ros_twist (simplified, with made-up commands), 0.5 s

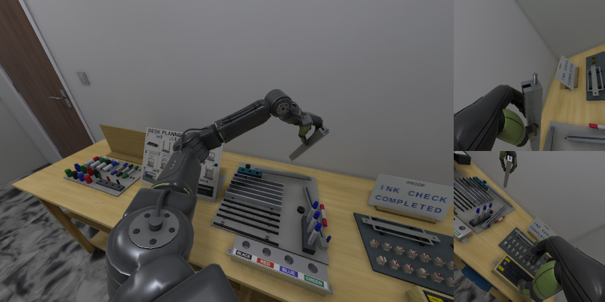R 502 -175 368, 0 0 -100, 70 71 0, 36, tips 15 21 124, 24 72 125, 6 73 125, -10 40 66, -22 39 60. L 608 360 322, 32 -5 -95, -92 21 -32, 16, tips 15 -31 124, 23 -63 125, 6 -63 125, -10 -43 56, -22 -42 51. Base. Head 58 33. Camera 71 77 618, 44 71 -54, 85 -53 0

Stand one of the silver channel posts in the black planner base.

right_twist: {linear: {x: 0.000, y: 0.000, z: 0.000}, angular: {x: 0.00, y: 0.00, z: 0.00}}
right_gripper: {position: 0.036}
right_thumb: {thumb_x: 0.000, thumb_y: 0.000, thumb_z: 0.000}
right_index: {index_x: 0.000, index_y: 0.000, index_z: 0.000}
right_middle: {middle_x: 0.000, middle_y: 0.000, middle_z: 0.000}
right_ring: {ring_x: 0.000, ring_y: 0.000, ring_z: 0.000}
right_little: {little_x: 0.000, little_y: 0.000, little_z: 0.000}
left_twist: {linear: {x: 0.021, y: 0.016, z: 0.064}, angular: {x: -0.18, y: 0.00, z: 0.15}}
left_gripper: {position: 0.002}
left_thumb: {thumb_x: 0.000, thumb_y: 0.000, thumb_z: 0.000}
left_index: {index_x: 0.000, index_y: 0.000, index_z: 0.000}
left_middle: {middle_x: 0.000, middle_y: 0.000, middle_z: 0.000}
left_ring: {ring_x: 0.000, ring_y: 0.000, ring_z: 0.000}
left_little: {little_x: 0.000, little_y: 0.000, little_z: 0.000}
cmd_vel: {linear: {x: 0.000, y: 0.000}, angular: {z: 0.000}}
head: {pan: 0.00, tilt: 0.00}
